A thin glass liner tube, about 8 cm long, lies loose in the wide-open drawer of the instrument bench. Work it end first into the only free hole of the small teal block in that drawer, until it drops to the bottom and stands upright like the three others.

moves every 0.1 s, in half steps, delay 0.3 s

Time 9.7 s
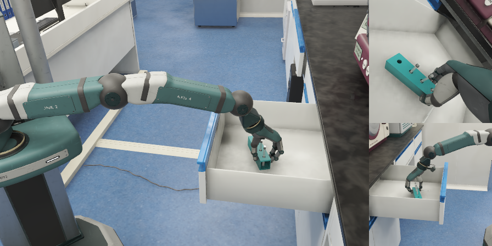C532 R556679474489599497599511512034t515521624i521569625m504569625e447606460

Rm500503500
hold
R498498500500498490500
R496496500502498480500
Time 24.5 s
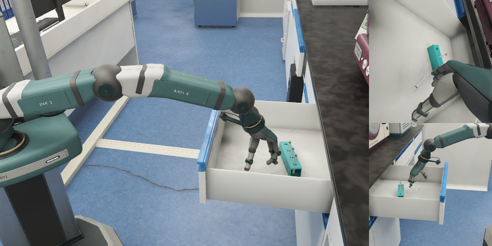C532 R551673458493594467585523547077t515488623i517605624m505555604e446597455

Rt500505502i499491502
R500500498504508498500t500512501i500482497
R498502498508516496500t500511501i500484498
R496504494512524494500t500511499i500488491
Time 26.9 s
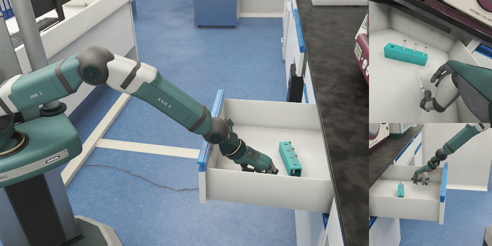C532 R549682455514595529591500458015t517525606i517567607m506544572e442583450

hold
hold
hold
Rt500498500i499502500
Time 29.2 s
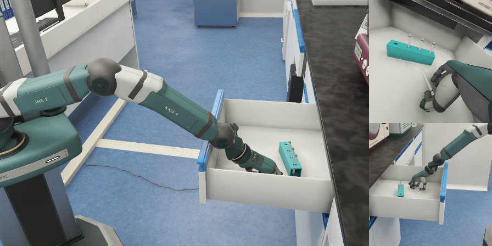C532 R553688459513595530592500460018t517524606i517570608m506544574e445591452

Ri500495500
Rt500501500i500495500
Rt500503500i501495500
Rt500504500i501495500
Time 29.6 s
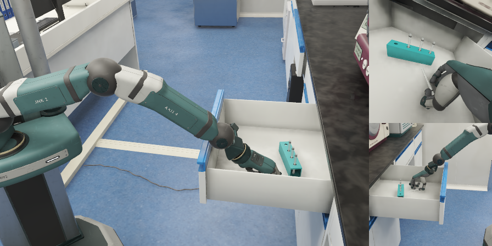C532 R553688459513595530592500460010t518529606i518564608m506544574e445591452

Rt500504500i501495500
Rt499504500i500495500
Ri500495500
Rt499503500i500495500
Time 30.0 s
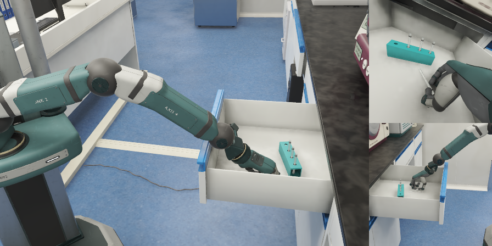C532 R553688459513595530592500460004t518532606i519558608m506544574e445591452

Rt500499500i500499500
Rt501501499i501498498m500500498
Rt501502498m500500497
Rt501504498i501497498m500500497
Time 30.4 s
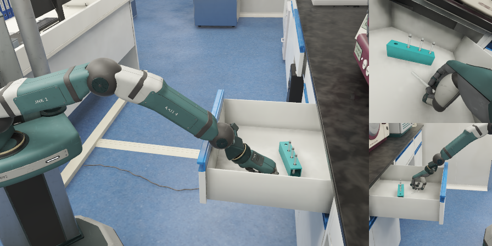C532 R553688459513595530592500460000t517535606i519553608m506544574e445591452

Rt500503499i500497499m500500497
Rm500500497
Rt500501500i500498500m500500497
Rm500500497
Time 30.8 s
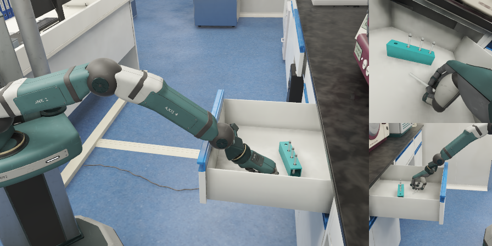C532 R553688459513595530592500460000t518535605i520553607m506544571e445591452

hold
Rm500500499
Rt500502500i500498499
Rt500503499i501497498
Rm500500499
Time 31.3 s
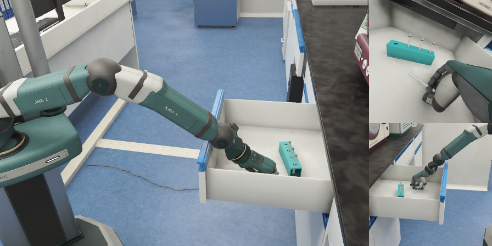C532 R553688459513595530592500460000t518535606i519553608m506544567e445591452

Rt500504499i501496498m500501498
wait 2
R500496500i500496498m500500499
R500490500
R500484500t500503499
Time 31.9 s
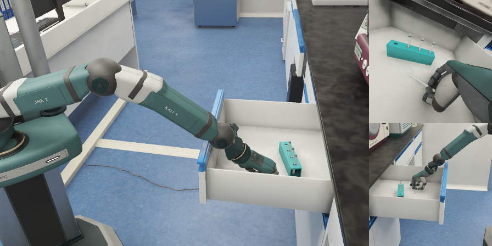C532 R553688459513595530592500460000t518535606i520553608m506545566e445591452

R500480500t500502499i500498499m500500501
R500476500m500500502
R500474500
R500472500m500499502
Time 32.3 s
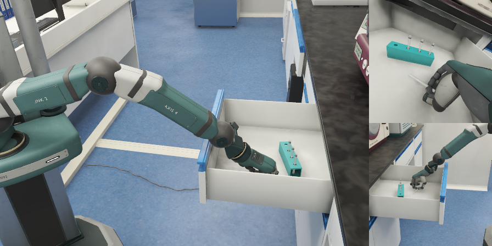C532 R553687459513595530592500460000t518535606i519553608m507545565e444590452

R500470500
R500470500
R498474500
R500484500
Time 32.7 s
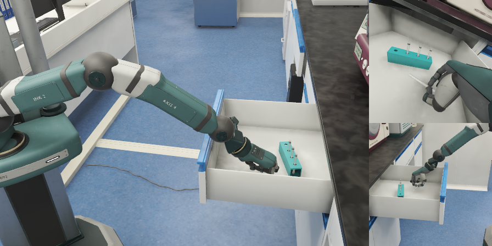C532 R553682459513595530592500460000t518535606i519553608m507544567e443587452

hold
hold
hold
R500488500492492498500
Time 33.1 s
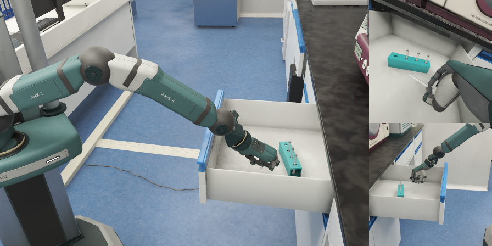C532 R553676459513595530592500460000t518535606i519553608m507543567e442584452

R502476502486482496500
R504468508480476494500
R506470512478474494500
R510472514476472492500
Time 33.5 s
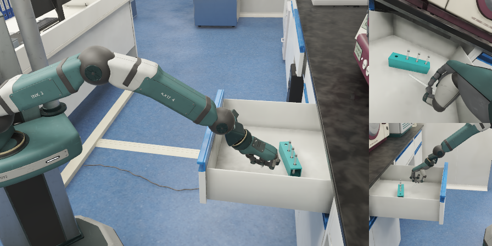C532 R553675459513595527593498464000t518535606i519553608m507543567e442583452

R510474514476472492500
R512474516476472492500
R512476516476472492500
R514478518476472492500
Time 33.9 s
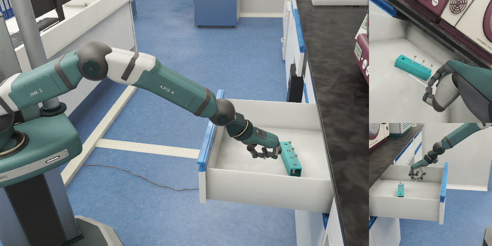C532 R555669460513598514598489483000t518535606i519553608m507543567e441581453

R514480520476474492500
R516482522476474492500
R516484522476474492500
R516484522476474490500
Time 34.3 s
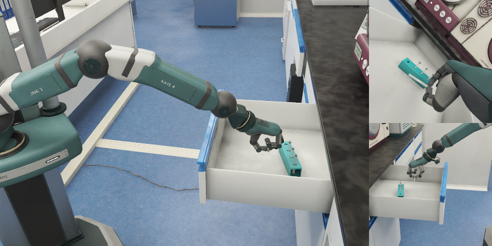C532 R558664463517598499598483505000t518535606i519553608m507543567e440580455

R516484522474474490500
R518484524474474490500
R518486524474474490500
R518488524474474490500
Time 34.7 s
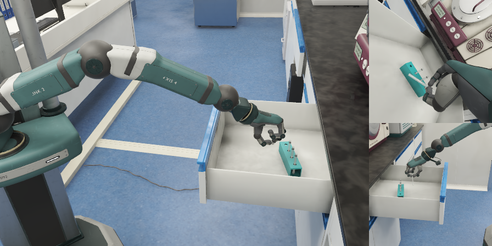C532 R561661467525596486594480527000t518535606i519553608m507543567e441581457

R518490524474476490500
R518490524474476490500
R518490524474476488500
R518492524474476488500
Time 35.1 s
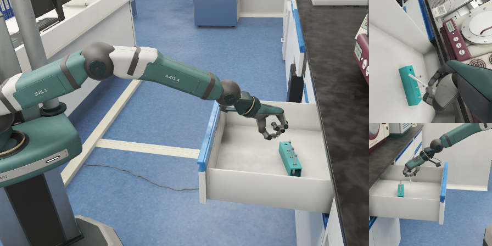C532 R566658471535590474586481548000t518535606i519553608m507543567e442584460

R520494524474476488500
R522494524472476488500t501503498i501497498
R520496524472476488500t501504498m500501499
R520498524472478488500i501496498
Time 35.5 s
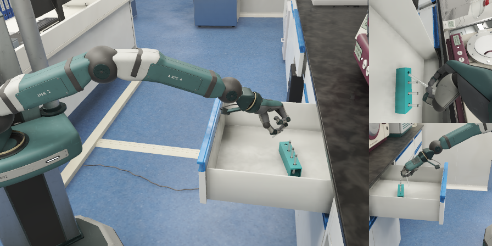C532 R570656476547581464575486565000t518535606i519553608m507543567e443587462

R520500524474478486500m500501498
R522504524474480486500t500504498
R520510524474480488500
R518516518476484490500
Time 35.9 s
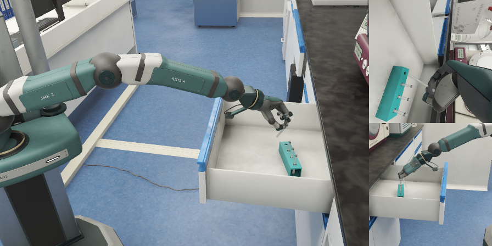C532 R575655480559569458562495578000t518535606i519553608m507544566e444593465

R516522514482488490500
R512526508490492492500
R506526504494496496500
R502514502t500503499i500498499
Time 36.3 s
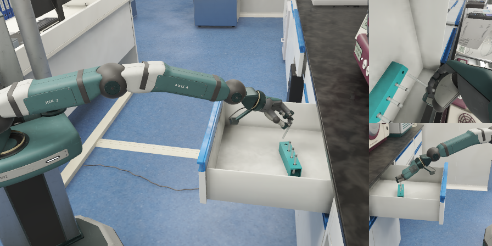C532 R580657484570556455551505586000t518535606i519553608m507545565e445601467

Rm500500501
Rm500499502
hold
hold
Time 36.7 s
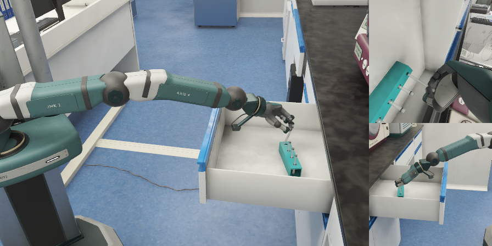C532 R581661485572552455549507587000t518535606i519553608m507545565e446608467

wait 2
R502500498
R504502498
R502504498
R500506500
R500506500
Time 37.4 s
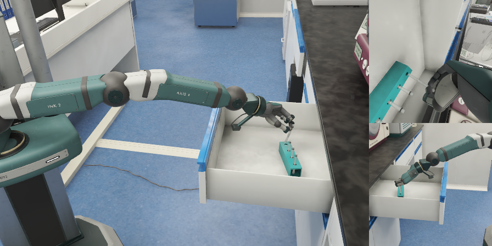C532 R581661485572552455549507587000t518536606i519553608m507544567e446609468

R500508500
R500508500
R500506500
hold
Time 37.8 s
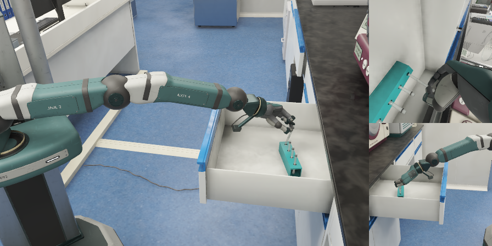C532 R582662485572552455549507587000t518536606i519553608m507544567e446611467

hold
hold
hold
hold
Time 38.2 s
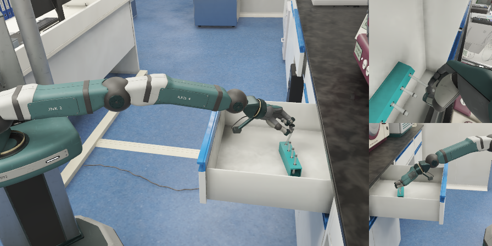C532 R582663485572552455549507587000t518536606i519553608m507544567e446612467

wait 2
R498500500
R496500502
R492500504t500502499m500500501
R492500504m500500502
R492498504
R492500504500498502500
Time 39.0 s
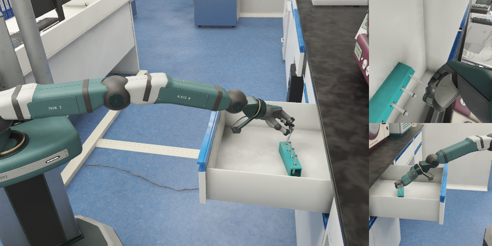C532 R581663485572552455549507587000t518536606i519553608m507544567e446611468

R492498504
R492500504m500500501
R492500504
R492500504
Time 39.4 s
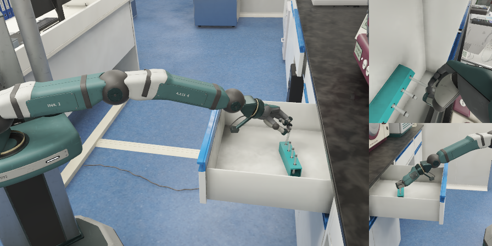C532 R580663486572552455549508587000t518535606i519553608m507543569e446607468

hold
hold
hold
hold
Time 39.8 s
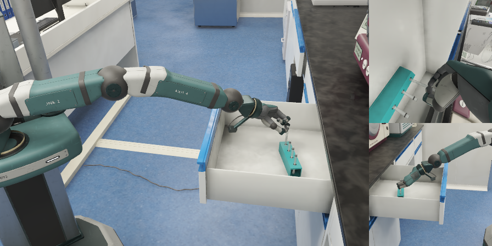C532 R578663487573552455548507587000t518535606i519553608m507543570e446604468

hold
R502502498504502500500
R502504498508506500500
R502506498510506500500
R502508498506504500500
R502510498
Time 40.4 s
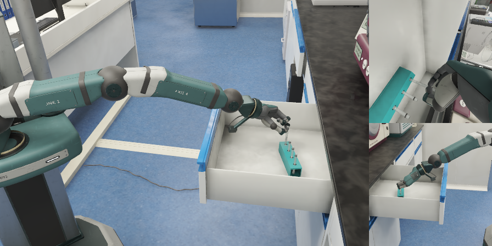C532 R578664487572553456549506587000t518535606i519553608m507543570e446604468

R500510500
hold
hold
R500500500
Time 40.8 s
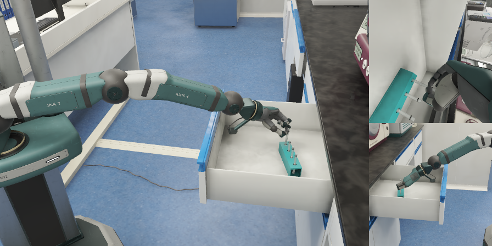C532 R579666487571555456551503586000t518535606i519553608m507543570e446606468

hold
hold
R498504500498500500500
R498510500496498502500
R500514500
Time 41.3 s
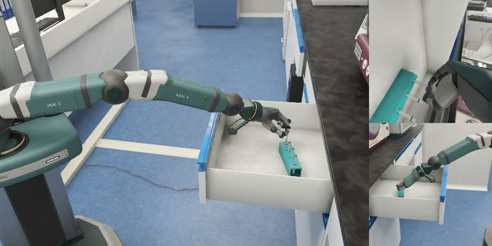C532 R579666487571555456551503586000t518535606i519553608m507543570e446607468

R500514500
R500514500
R500512500
R500510500
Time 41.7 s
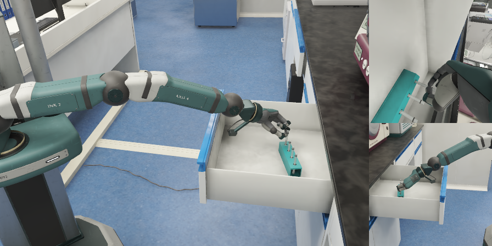C532 R579668487571555456550505586000t518535606i519553608m507543570e446608468

R500506500
hold
hold
hold
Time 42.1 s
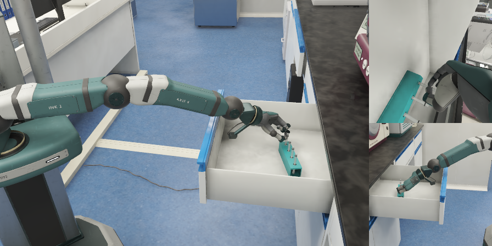C532 R579671487571555456550505586000t518535606i519553608m507543570e446611468

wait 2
Rt500501499i500499499
Rt501500500i500499500
Rt500498500i500502500
Rt500495500i500505500
Rt499490500i498513499m500500501
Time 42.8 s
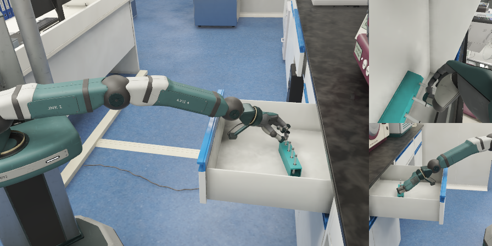C532 R579671487571555456550505586000t518535606i519553608m507543570e446611468

Rt499494501m500500502
Rt500497500i499508500m500500503
Rm500500503
R494496502
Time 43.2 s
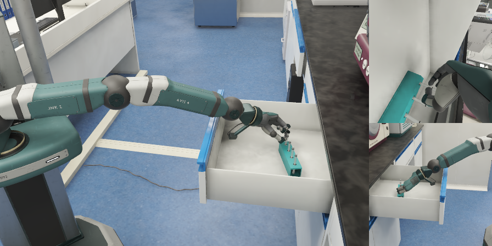C532 R579671487571555456550505586005t518531606i519558608m507543570e446611468

R488492504m500500502
R482480504506502502500
R482470498516508506500
R486464492522514508500
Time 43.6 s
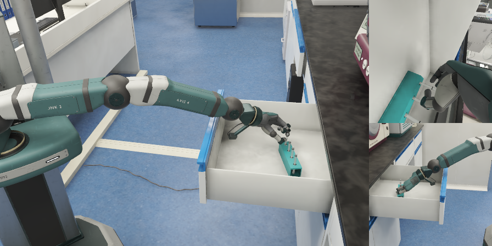C532 R578671487571555456550505586012t518528606i518566608m507543573e446610468

R492466484526518510500
R496472478528520510500
R498476474528522510500
R500478474528522510500
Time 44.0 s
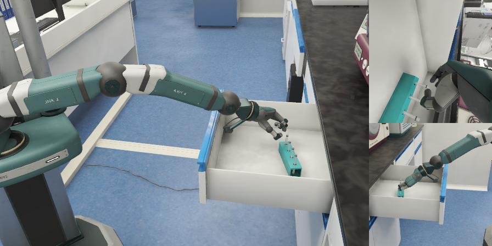C532 R575666487567561458555498584012t518528606i518566608m507543574e445600468

R500484472528522510500
R500486472528522508500
R502488472526522508500
R502490472526522508500
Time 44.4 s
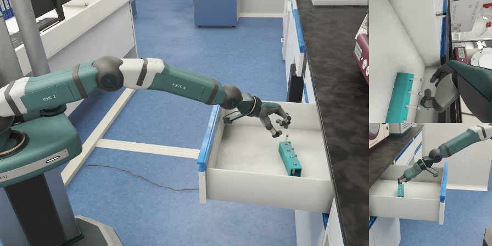C532 R574661482556574462567486573012t518528606i518566608m507543574e445595465

R502494472526522508500
R500494472528522506500
R500494470528522506500
R502496470526524506500
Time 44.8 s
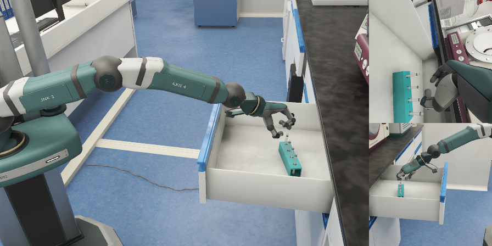C532 R574659477546583470578478558012t518528606i518566608m507543574e445594463

R502498470526522506500
R502500472526522506500
R500500470528524504500
R500502470526524504500
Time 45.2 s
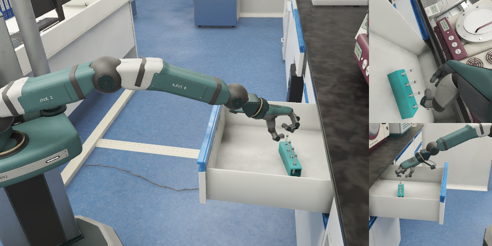C532 R574658471538590480588472539012t518528606i518566608m507543574e445594460

R500500474524522504500
R500502476522520504500
R500502478520518504500
R500502486514512502500
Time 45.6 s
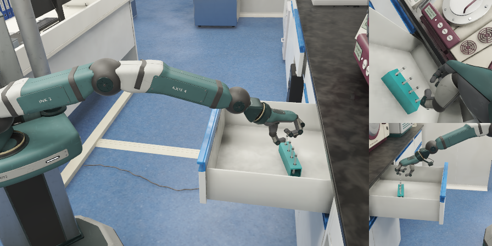C532 R574659466533594492593469518012t518528606i518566608m507543574e445594457

R500500494
hold
hold
hold
